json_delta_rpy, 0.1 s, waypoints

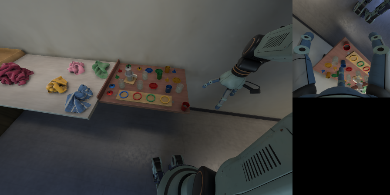R 336 -214 1049, -1 0 -100, 0 100 0, 142, tips 0 -82 147, 71 41 147, -71 41 147. Base. Camera 48 203 1464, 60 -6 -80, -10 -100 0

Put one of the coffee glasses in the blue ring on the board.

{"arm": {"position": {"x": 0.3, "y": -0.1, "z": -11.5}, "rotation": {"roll": 0.0, "pitch": -0.4, "yaw": 0.0}}}
